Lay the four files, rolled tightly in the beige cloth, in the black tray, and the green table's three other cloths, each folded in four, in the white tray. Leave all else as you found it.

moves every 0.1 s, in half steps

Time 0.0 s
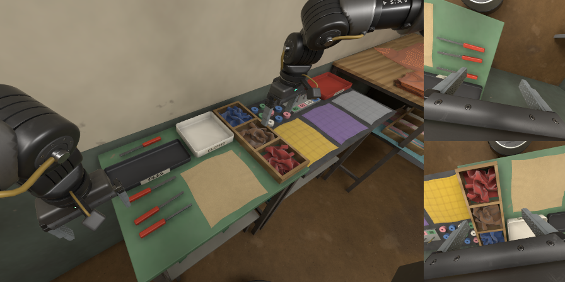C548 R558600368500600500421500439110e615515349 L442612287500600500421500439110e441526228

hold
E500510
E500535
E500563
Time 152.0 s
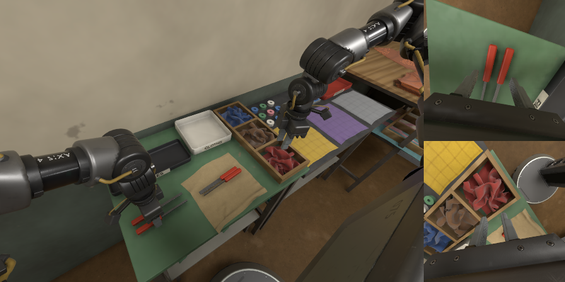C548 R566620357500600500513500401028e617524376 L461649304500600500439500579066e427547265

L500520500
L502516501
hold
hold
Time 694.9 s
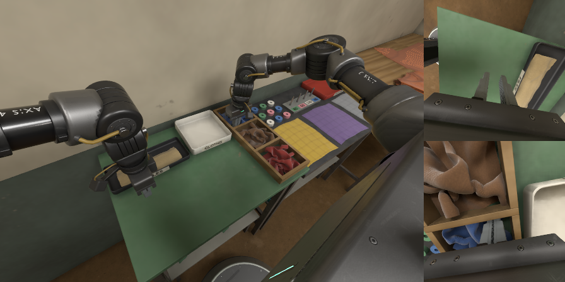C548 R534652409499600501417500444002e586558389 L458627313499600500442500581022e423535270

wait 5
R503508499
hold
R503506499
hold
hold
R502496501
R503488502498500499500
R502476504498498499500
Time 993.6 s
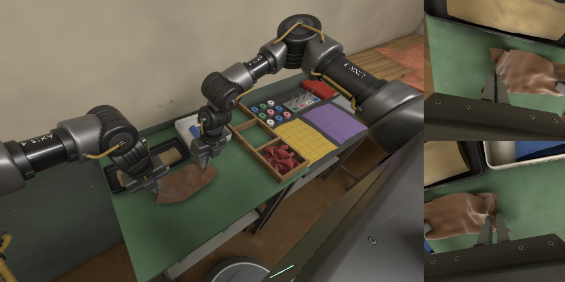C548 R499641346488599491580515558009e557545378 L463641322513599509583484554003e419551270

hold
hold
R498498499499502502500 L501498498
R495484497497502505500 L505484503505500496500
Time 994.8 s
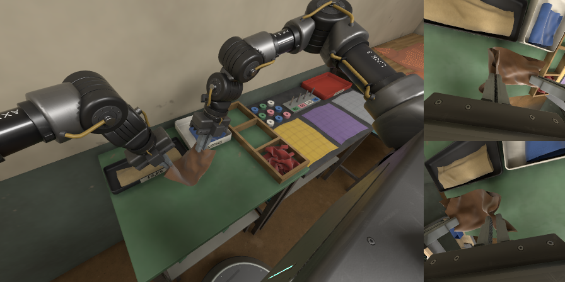C548 R496618347471593479578536551009e571536382 L474618332528593522580465549003e419542266

R524470556498504503500 L526470559506502499500
R527474565498504503500 L525474566506500502500
R527478569501504503500 L524478570506500502500
R524486570502504501500 L522484569
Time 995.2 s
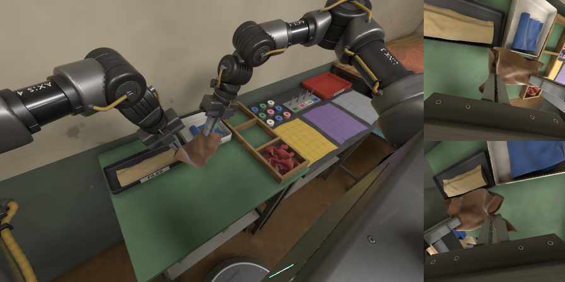C548 R502612361468593480579538548009e583534385 L479612346528593525580463547003e426539276

R524492567 L519490567504500500500
R517496566502502501500 L515496566503500502500
R516498565503502502500e527496503 L515500566
R513500565e518496502 L514500568503500502500
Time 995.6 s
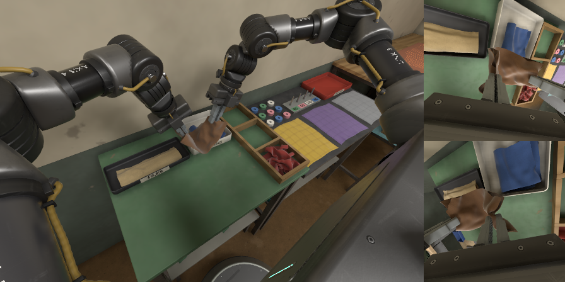C548 R506612375467593481579538548009e589534386 L483612360527593526580463547003e436539285

R512500570503502502500e513498501 L512500570
R511502569 L508502569503498502500
R508502569 L508502569503498502500
R507504566502502501500 L505502567
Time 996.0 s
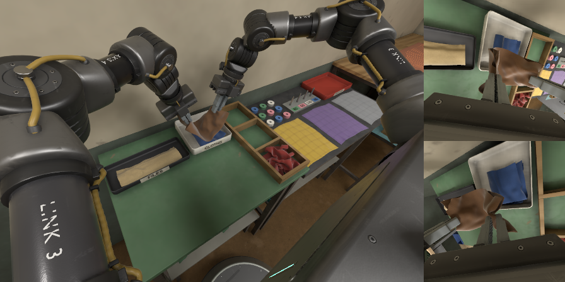C548 R508612389466592482579538547009e591534386 L485612375526592528581463547003e448539295

R504506564 L503506566
R501516562 L501518562
R499526557 L499528557
R499520535 L499520535
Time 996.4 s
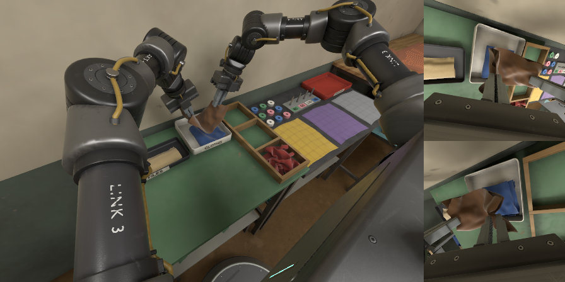C548 R509615401466592483579538547009e589536387 L485615386526592528581463546003e464543304

R500508512 L499508513
hold
hold
hold
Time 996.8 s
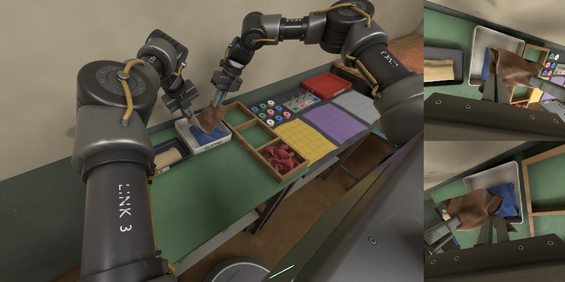C548 R508616402466592483580538547009e588537387 L485616388526592528581463546003e467545305

hold
hold
R499500502
L500498500
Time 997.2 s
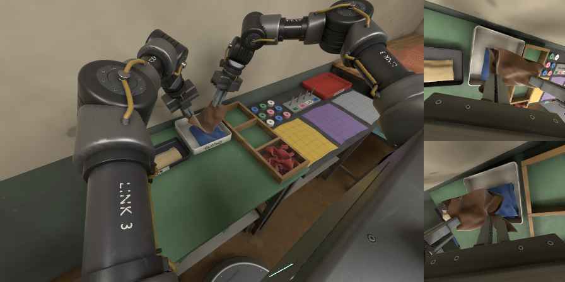C548 R508616403466592483580538547009e588537387 L485616388526592528581463547003e467545305

hold
hold
hold
R508498505 L502516501503500499500
R520494510499498502500 L506534502504502498500
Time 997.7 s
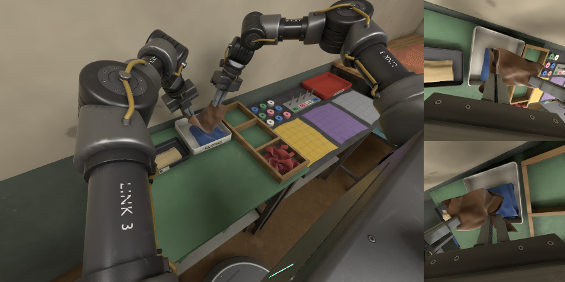C548 R509616403466592483580538547009e588537387 L485617388526592529581463546003e467545305

R528490516498498503500 L510552504506502494500
R530490519497498505500 L512562508507500493500
R527494517 L512566508505500492500
R520498513 L510560506504500493500
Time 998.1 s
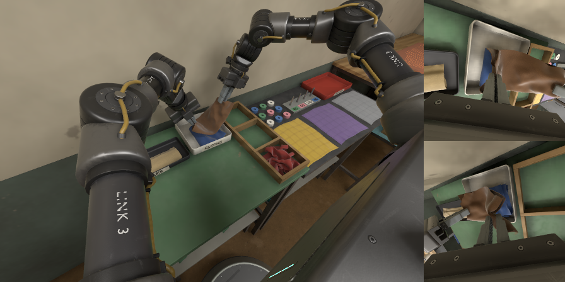C548 R515614406463591481578541547009e594537387 L487629390530590532579458544003e464555305

R513502506 L508554505506500494500
R510506504 L507552504507500493500
R508510503 L505546503506500494500
R505512503 L502538504505500496500
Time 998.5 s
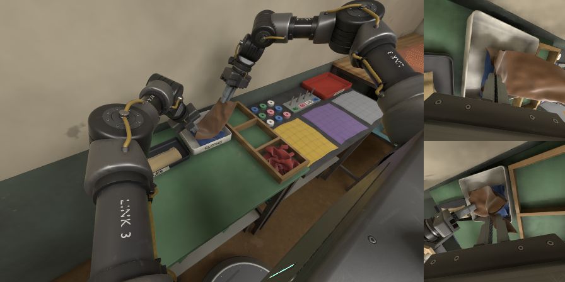C548 R517615408464591481578541548009e595537388 L489641391534587535577453542003e463564305

R500514500501500498500 L502524504
R495516497502500497500 L502514501501500498500
R488520492505500492500 L501508498
R485524490509502489500 L499506497
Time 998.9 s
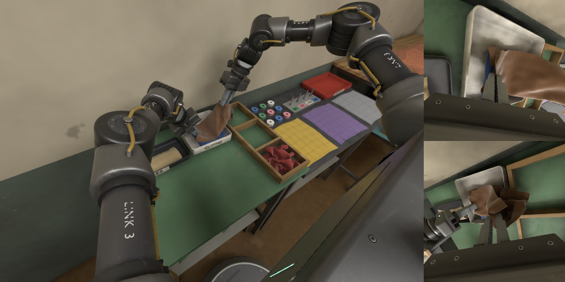C548 R516619407466592482579538548008e593539388 L489645391535586536577451542003e464567304

R483520489508500491500
R487516491507500493500 L498502499
hold
hold
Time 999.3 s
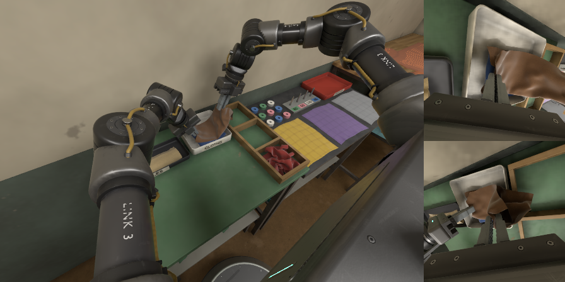C548 R514623406471595487581531550008e588539387 L489645391536586536577451542003e464567304

hold
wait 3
L500498500
R499500497
hold
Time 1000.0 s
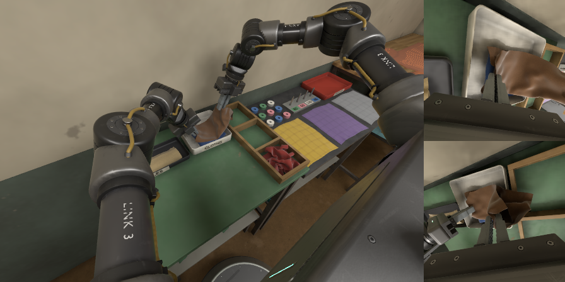C548 R514623406471595487581531550008e588539387 L489645391535586536577451542003e464567304

hold
hold
R500502500497500501500 L497496498
R502506501 L493492496499500502500
R502510501499500502500 L487484491498500503500
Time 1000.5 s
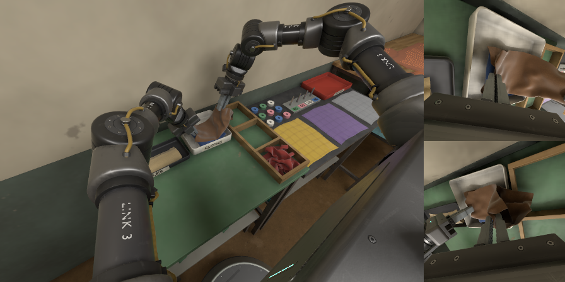C548 R514623406471595486581532549008e588540387 L488644391535587536577452542003e463566304

R502514501498500503500 L484480488496500502500
R502518501497500505500 L481476485496500502500
R503522502497500505500 L480472487495500504500
R503524502497500505500 L478472486
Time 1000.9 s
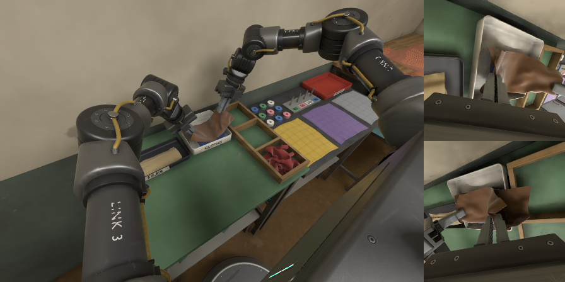C548 R514627406468594484580535549008e590543388 L484639388533588534578455543003e460562303

R502524501495500504500 L480472487498502503500
R499524497496500502500 L481474488498502503500
R497524498498500503500 L481476488496500502500
R493526496 L483476489496500502500
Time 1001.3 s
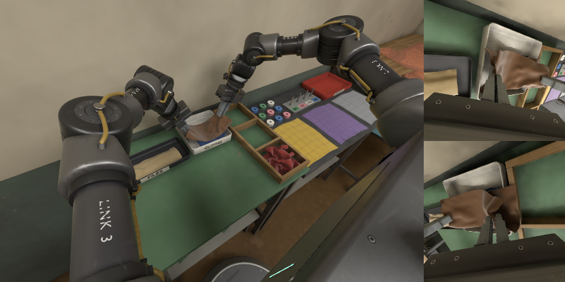C548 R514632406466592482579539548008e590547389 L480634386531590532579457544003e456557302

R492528495498500503500 L483476489498500503500
R488528492 L485476490498500503500
R489526491499500502500e493512500 L485478490
R491518492499500502500 L488484492499500502500
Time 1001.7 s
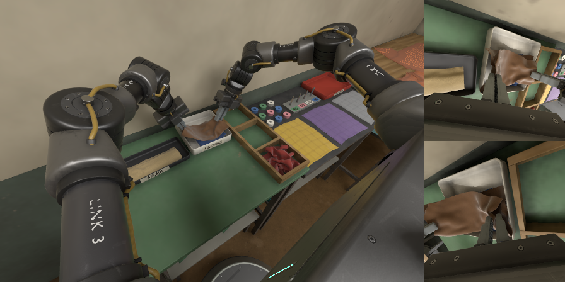C548 R512638405464591481578541547008e589551389 L477629384529591530580460545003e454553300

R494512494 L492488495
R497506498
hold
R500500500
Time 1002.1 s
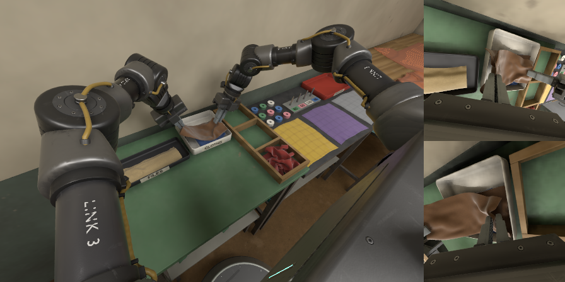C548 R511640404464591480578541547008e588552389 L476627383528591530580460545003e453552300

hold
hold
R497502498 L497498498
R493506496 L495494497499500502500
R490510494 L490492494
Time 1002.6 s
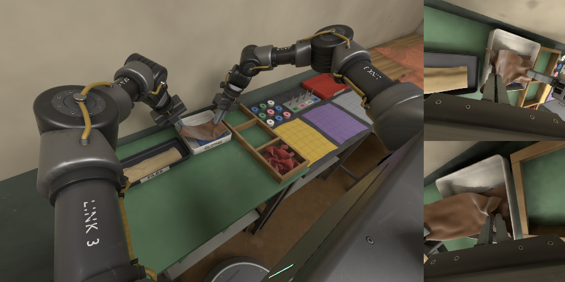C548 R510641404464591480578541547008e587552389 L475627383528591530580461545003e453551300

R487514491 L489490491496498502500
R485514490 L485488490
R485514490 L487488491498500503500
R488512492 L488490492
